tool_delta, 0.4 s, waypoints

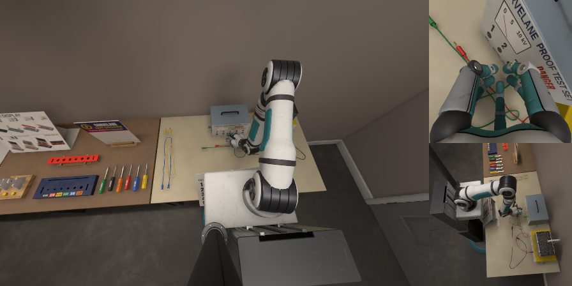R 122 890 494, -33 70 64, 95 22 24, 25, tips 0 -21 147, 20 -7 147, 12 17 147, -13 16 146, -19 -6 147. Base. Camera 1792, 0 89 45, 100 0 0

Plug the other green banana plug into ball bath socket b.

R489445514537485460501t500500500i500500501m500501501r501501501l500500500 B500500500
